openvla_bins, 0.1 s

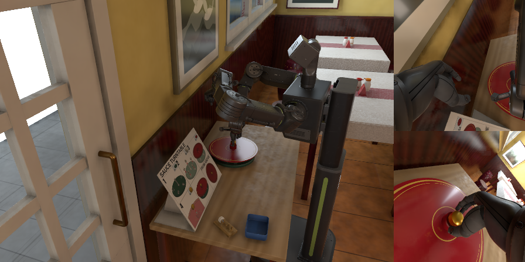R 208 65 1770, 3 88 47, 13 -47 87, 39, tips 13 13 105, 20 65 105, 6 65 105, -8 34 54, -18 33 49. L 88 -131 1574, 4 88 48, 51 39 -76, 24, tips 13 -14 104, 13 -65 105, 5 -36 63, -8 -34 55, -17 -33 50. Base. Camera 994, -3 -88 -47

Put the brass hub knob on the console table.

128 128 128 130 169 150 126 128 128 128 128 128 128 128 128 128 128 128 128 128 128 128 128 128 128 128 128 128 77 128 128 128 128 128 128 128 128 128 128 128 128 128 128 128 128 128 128
